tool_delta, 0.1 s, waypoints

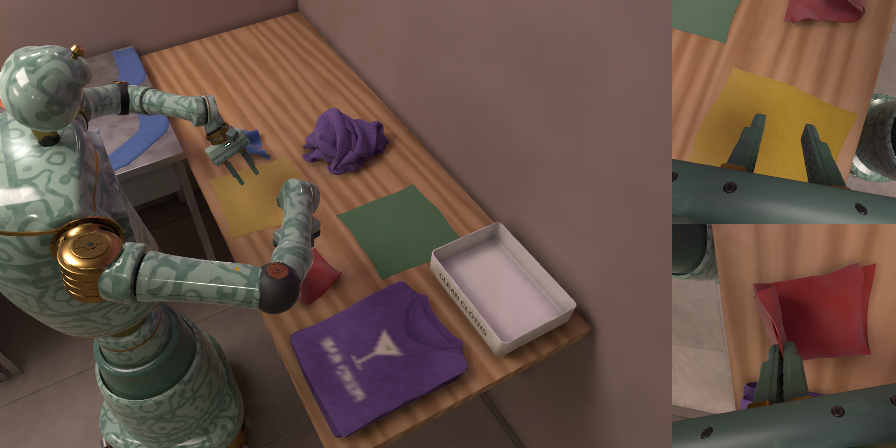R -137 1083 792, -13 98 -13, 72 18 68, 3. L -278 1043 1059, 45 84 -31, -80 22 -56, 38. Base. Camera 1984, -3 77 64, 100 3 0

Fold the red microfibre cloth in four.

R500518502510499500497 L500500500501500501500 B500500500
